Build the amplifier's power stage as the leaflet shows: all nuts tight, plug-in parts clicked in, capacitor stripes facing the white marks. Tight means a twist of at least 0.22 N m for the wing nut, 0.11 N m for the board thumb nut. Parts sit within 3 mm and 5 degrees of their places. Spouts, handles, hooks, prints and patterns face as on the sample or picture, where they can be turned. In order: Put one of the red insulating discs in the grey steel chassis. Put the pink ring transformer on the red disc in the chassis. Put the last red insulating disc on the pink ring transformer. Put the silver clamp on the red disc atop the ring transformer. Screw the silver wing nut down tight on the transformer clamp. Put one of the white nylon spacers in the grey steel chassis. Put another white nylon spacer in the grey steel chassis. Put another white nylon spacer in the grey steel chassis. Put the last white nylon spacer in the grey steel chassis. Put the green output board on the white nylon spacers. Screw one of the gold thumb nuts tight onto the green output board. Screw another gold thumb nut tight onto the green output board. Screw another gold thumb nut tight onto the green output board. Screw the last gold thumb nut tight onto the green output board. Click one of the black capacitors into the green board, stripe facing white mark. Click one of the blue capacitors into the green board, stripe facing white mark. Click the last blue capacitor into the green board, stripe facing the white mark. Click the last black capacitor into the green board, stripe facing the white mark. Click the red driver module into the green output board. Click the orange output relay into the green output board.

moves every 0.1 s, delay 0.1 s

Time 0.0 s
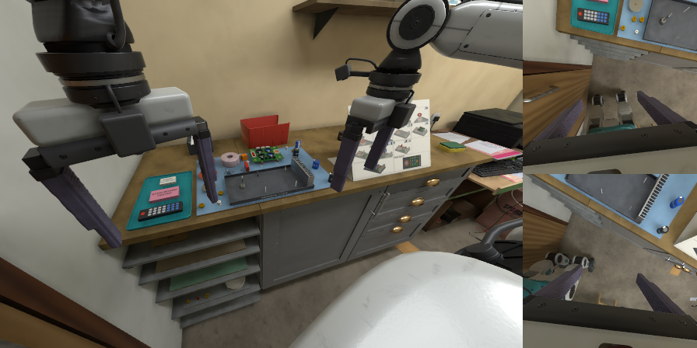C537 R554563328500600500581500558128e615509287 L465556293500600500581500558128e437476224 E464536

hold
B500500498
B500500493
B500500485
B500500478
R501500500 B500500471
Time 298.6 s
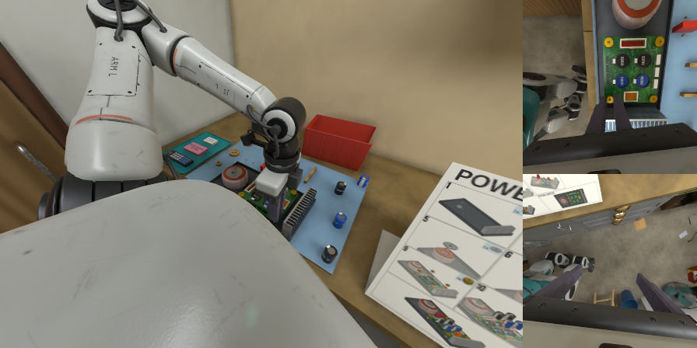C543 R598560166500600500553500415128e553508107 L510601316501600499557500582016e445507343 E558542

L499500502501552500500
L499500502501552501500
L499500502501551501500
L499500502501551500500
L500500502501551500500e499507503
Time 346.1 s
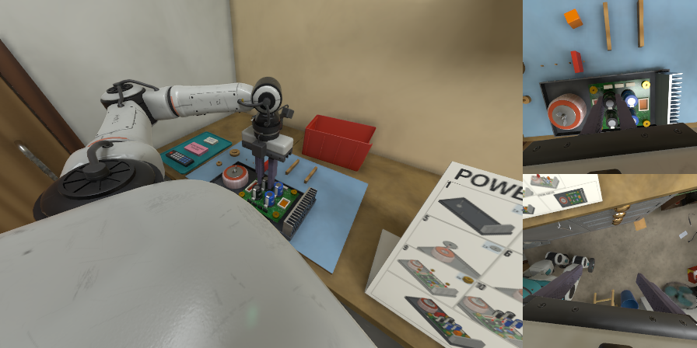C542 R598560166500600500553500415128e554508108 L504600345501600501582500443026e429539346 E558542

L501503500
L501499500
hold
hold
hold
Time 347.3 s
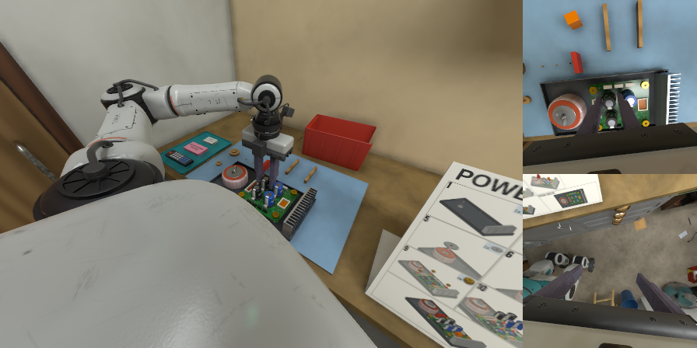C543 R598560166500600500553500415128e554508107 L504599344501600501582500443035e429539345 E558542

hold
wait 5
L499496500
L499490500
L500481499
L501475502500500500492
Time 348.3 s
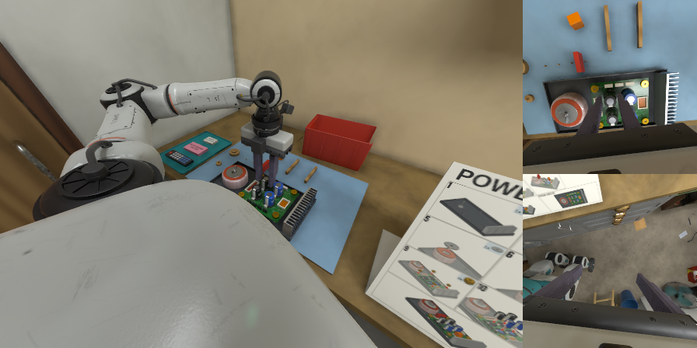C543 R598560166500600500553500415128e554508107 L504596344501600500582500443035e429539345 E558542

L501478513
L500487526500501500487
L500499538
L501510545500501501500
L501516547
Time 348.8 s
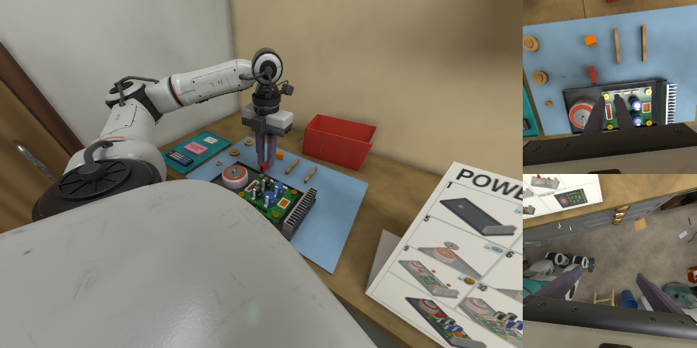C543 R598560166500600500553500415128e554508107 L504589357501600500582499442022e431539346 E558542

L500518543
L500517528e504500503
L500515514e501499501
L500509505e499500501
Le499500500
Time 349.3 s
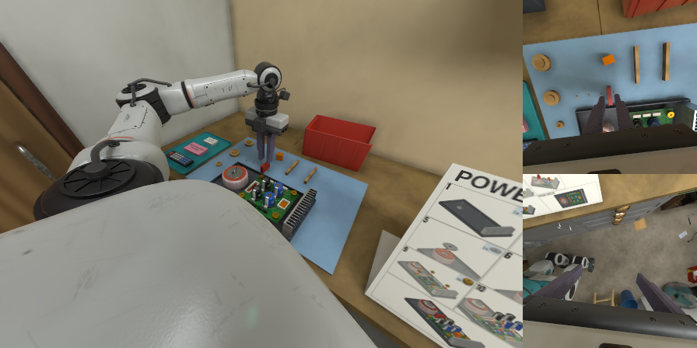C543 R598560166500600500553500415128e554508107 L505598373500600500582500442022e435540347 E558542

L500500500
hold
L500502500500501500500
L500506500
L500511500
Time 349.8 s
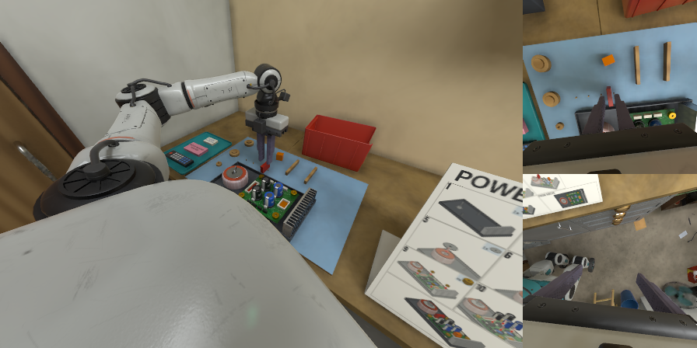C543 R598560166500600500553500415128e554508107 L505599373500600500581500441022e435540347 E558542

L500515500
L500516500
L500513500
L500508500
L500504500
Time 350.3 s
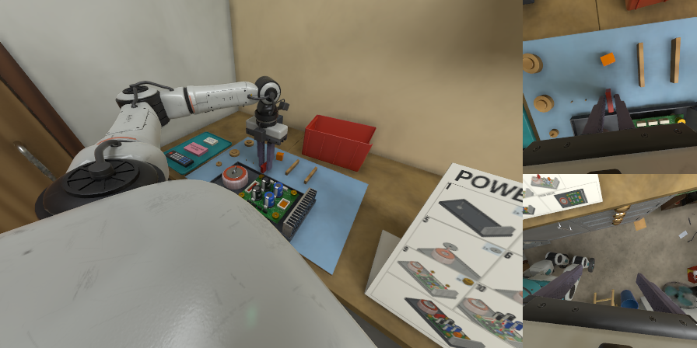C543 R598560166500600500553500415128e554508107 L505606373500600500581500441022e434541347 E558542

hold
hold
L500500500500500500477
hold
hold
hold
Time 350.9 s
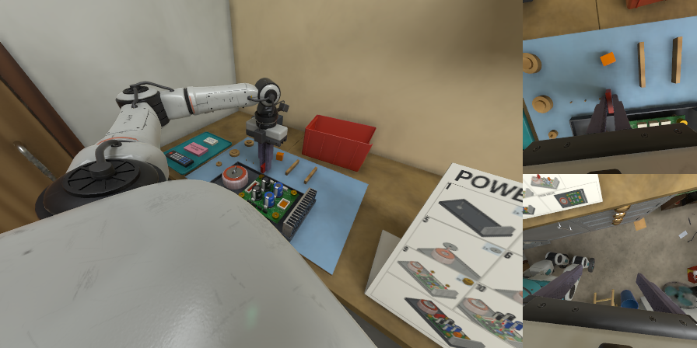C543 R598560166500600500553500415128e554508107 L505607373500600500581500441010e434541347 E558542

hold
hold
L500489500
L499479498
L496473489
L491471477
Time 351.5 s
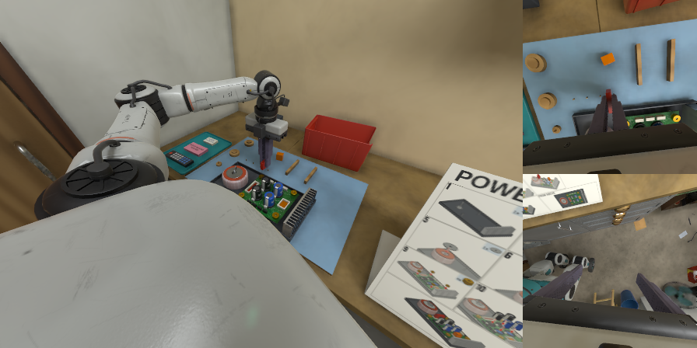C543 R598560166500600500553500415128e554508107 L504601372500600500581500441010e434540347 E558542

L486474464499501500500
L483480456
L482486453499501500500
L483492455
L488501469
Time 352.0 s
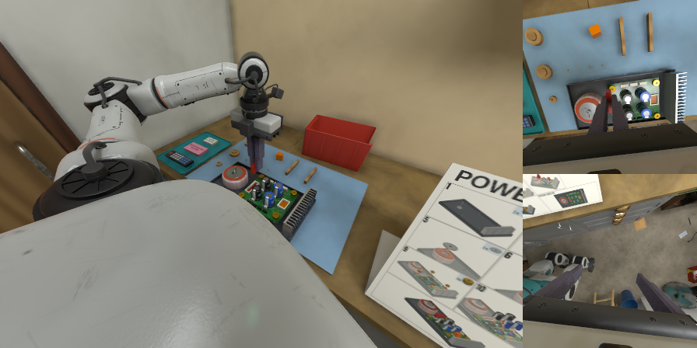C543 R598560166500600500553500415128e554508107 L496590351501600501580500440010e424538342 E558542

L494509484e493502496
L498509494e498503500
hold
hold
hold
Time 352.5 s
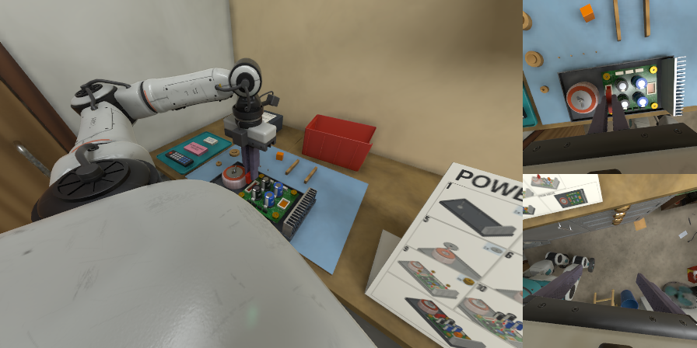C543 R598560166500600500553500415128e554508107 L494592344500600500580500440010e420538339 E558542

L500506500
L500512500
L500515500
L500516500
L500513500
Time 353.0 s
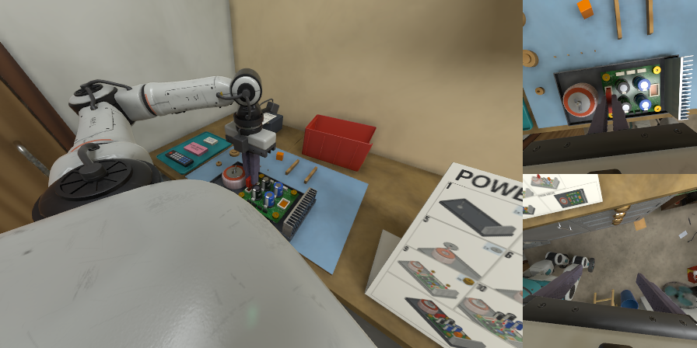C543 R598560166500600500553500415128e554508107 L494596345500600500580500440010e419538339 E558542

L500509500
L500507500
L500509500
L500510500
L500510500
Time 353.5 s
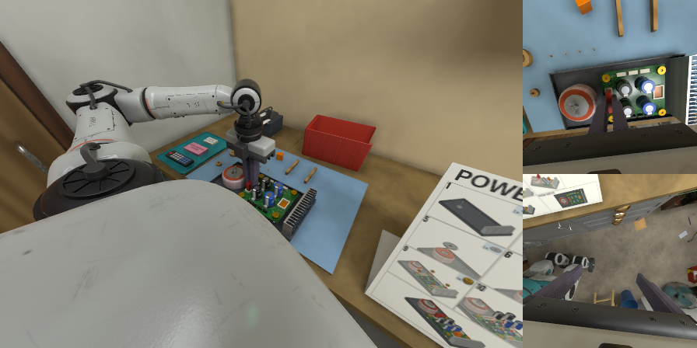C543 R598560166500600500553500415128e554508107 L494601345501600500580500440010e418538339 E558542

L500512500
L500515500
hold
hold
L500511500
L500507500
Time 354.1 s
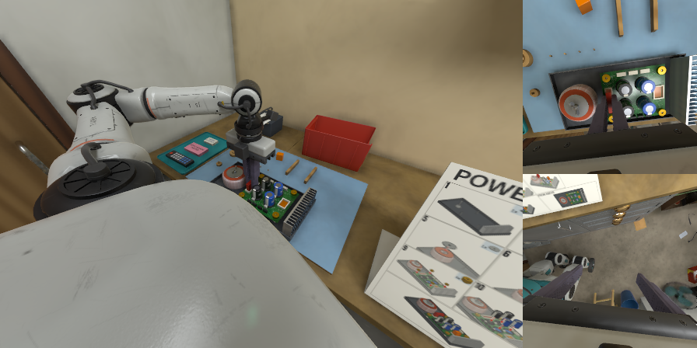C542 R598561166500600500553500415128e554508108 L494601345501600501580500440010e419538339 E558542

L500503500
L500500500
L500499500
hold
hold
L501499500500501501510
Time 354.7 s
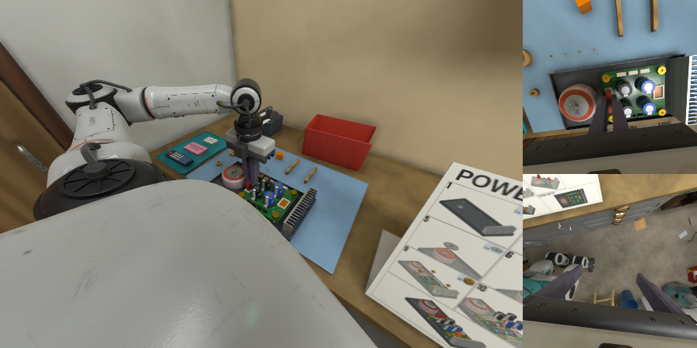C543 R598560166500600500553500415128e554508107 L493601345501600500580500440010e418538338 E558542

hold
L500499500500500500500
hold
L500500499
hold
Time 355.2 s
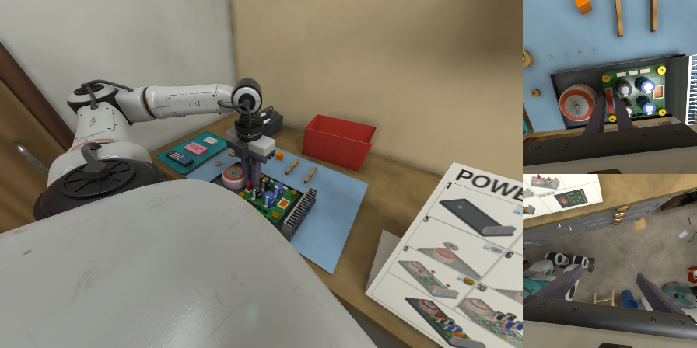C543 R598560166500600500553500415128e554508107 L494600345500600500580500440020e419538339 E558542

hold
hold
L500495500
L500488500
L500478500
L501472502500500500506
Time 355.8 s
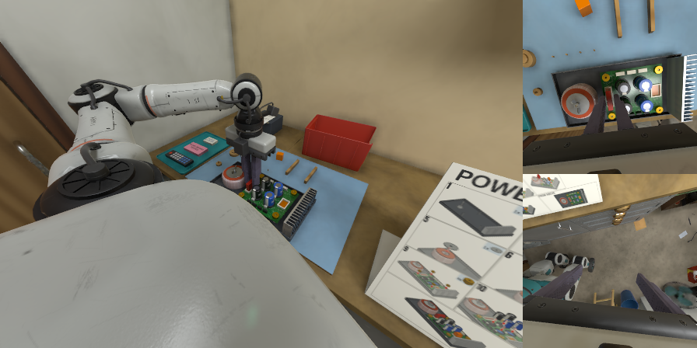C543 R598560166500600500553500415128e554508107 L494597344500600500580500440020e419538339 E558542

L507477512500498500500
L513486523500496500512
L519496534500494500500
L524504541500493500514
L525509544500493500500
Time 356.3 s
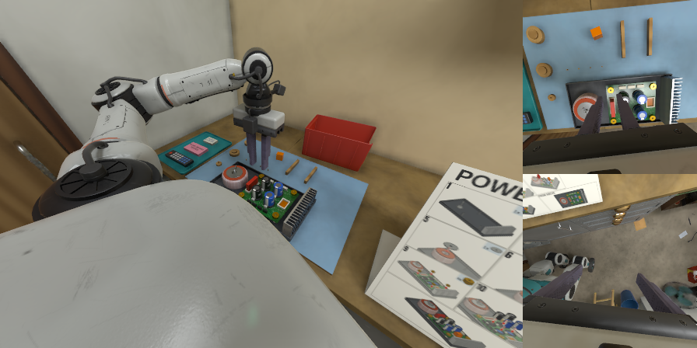C543 R598560166500600500553500415128e554508107 L500588356500600500584500445034e426538343 E558542

L525511545501493500500e531501513
Re500498500 L525511545501492500500e532500512
L525511544501492500503e534502512
L525510543502493500500e535503510
L522510539502493500500e534502507
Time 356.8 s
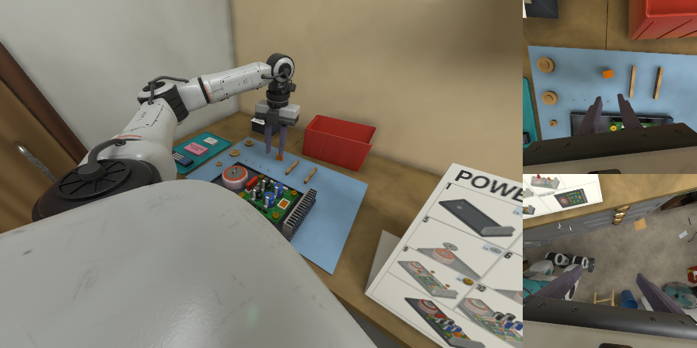C543 R598560166500600500553500415128e554508107 L514594380500600499591500458037e445539350 E558542

L515512527e522501504
L507514514501498499500
L502509506
hold
hold
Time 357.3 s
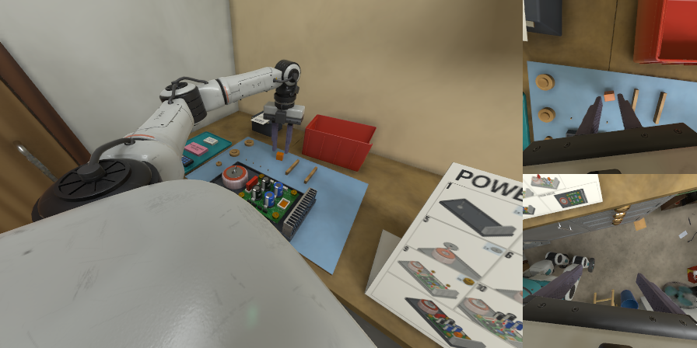C543 R598560166500600500553500415128e554508107 L520599390500600500593499463037e455540352 E558542

L500500500
L500501500
L500506500
L500511500
L500513500501501501500
L500513500
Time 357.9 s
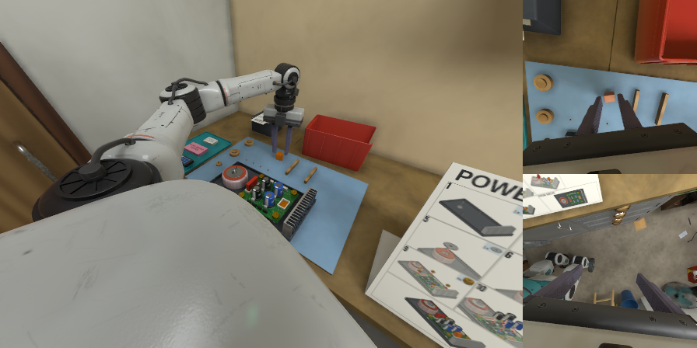C543 R598560166500600500553500415128e554508107 L520602390500600500593500463037e455541352 E558542

L501512500
L500508500
L500504500
hold
hold
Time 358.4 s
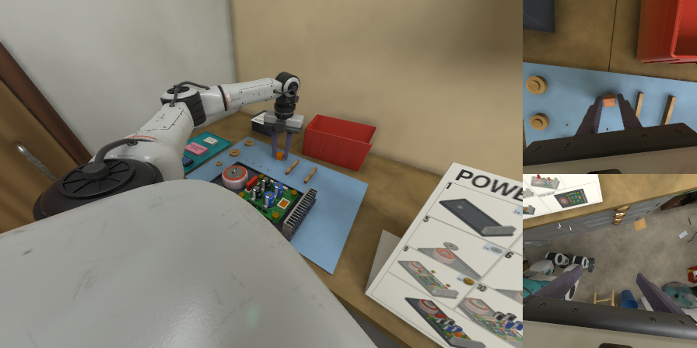C543 R598560166500600500553500415128e554508107 L520607390499600501593501462037e455542352 E558542

L500500500500500500463
hold
hold
hold
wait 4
L500493500
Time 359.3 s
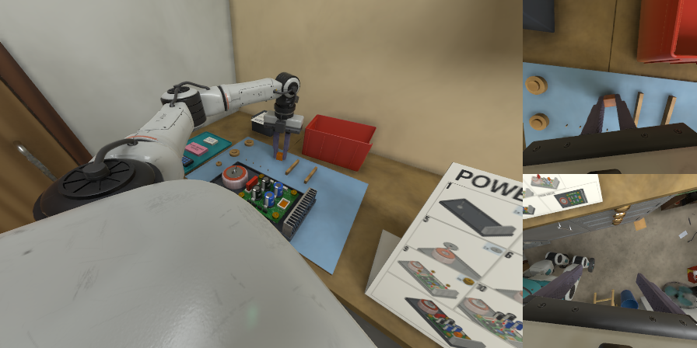C543 R598560166500600500553500415128e554508107 L520607390500600501593501462025e455543352 E558542

L500486499
L500481492500495500500
L499480483500490500500
L499484476499486500500
L499488472499483500500
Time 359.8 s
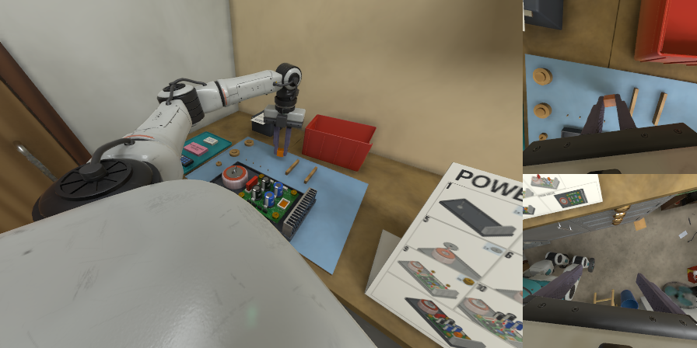C543 R598560166500600500553500415128e554508107 L520600386500600501595501469025e453541352 E558542

L499490470499482500500
L499491469500482500500
L499491469499482500500
L499491470499481500500
L499491471499481500500
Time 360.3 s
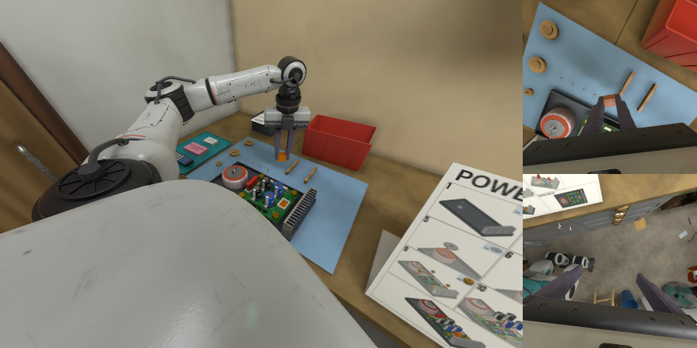C543 R598560166500600500553500415128e554508107 L519594371500600501600500499025e448540351 E558542

L499491470499482500500
L499491470499482500500
L498491470499482500500
L499492470500482500500
L499493470500482500500
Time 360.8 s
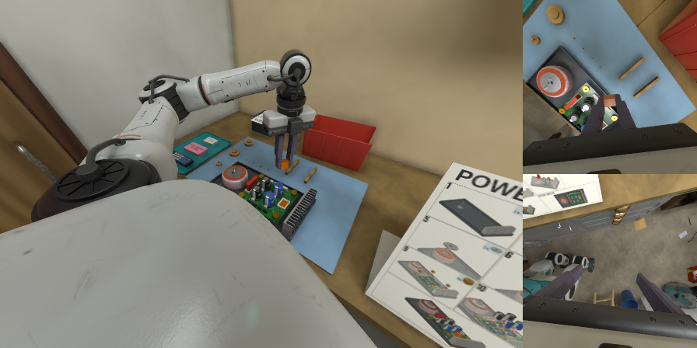C543 R598560166500600500553500415128e554508107 L518589353500600501593500537025e445539351 E558542

L499495470499482500500
L499497470499481500500
L499499470499481500500
L499502470499482500500
L499513473499484500500
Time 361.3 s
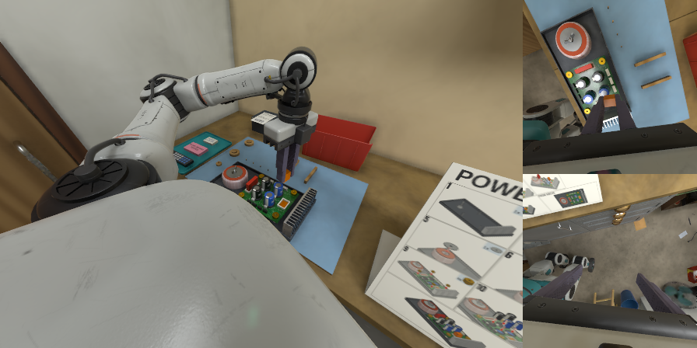C543 R598560166500600500553500415128e554508107 L517586337500600501575500567025e447538351 E558542

L499525478500487500500e500503501
L500526487500492500500e499503501
L500519495e498502500
L500510499
hold
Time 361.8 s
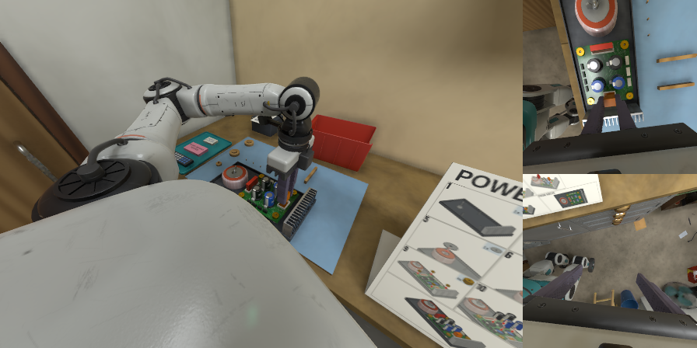C543 R598560166500600500553500415128e554508107 L517597327499600500560500580025e447540351 E558542

hold
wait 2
L500503500
L500506500
L500507500
L500507500
